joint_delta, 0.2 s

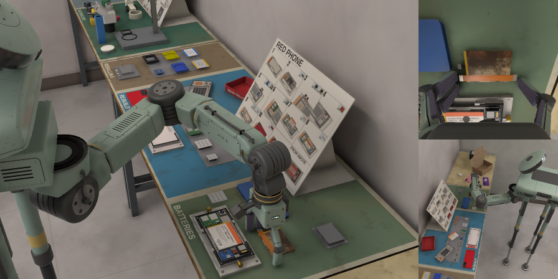R joints -49 97 85 115 -99 -91 -76, 660 -68 7, 0 0 -100, 16 -99 0, 113. Torso joints 591. Base. Camera 396 -901 889, 14 82 -56, 98 -18 -3

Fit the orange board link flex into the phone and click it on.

R500500500500500500500492
